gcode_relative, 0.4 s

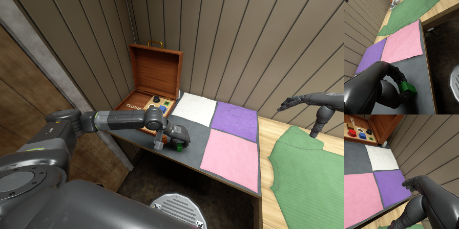R 450 -299 1101, 0 0 -100, 82 57 0, 96, tips 15 -12 123, 21 106 124, 4 106 125, -13 107 122, -28 104 102. L 352 79 875, 0 0 -100, -35 94 0, 19, tips 15 -30 124, 23 -64 125, 7 -63 125, -10 -40 59, -21 -39 54. Base. Head 18 48. Camera 72 24 1430, 63 21 -75, 31 -95 0

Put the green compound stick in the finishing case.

T2 G91 G1 X0.0 Y-0.2 Z33.6 A0.0 B0.0 C0.0 S4.2
T2 M100 (ring) 0.5 -0.8 -1.3
T2 M100 (little) -0.5 -1.1 -1.7
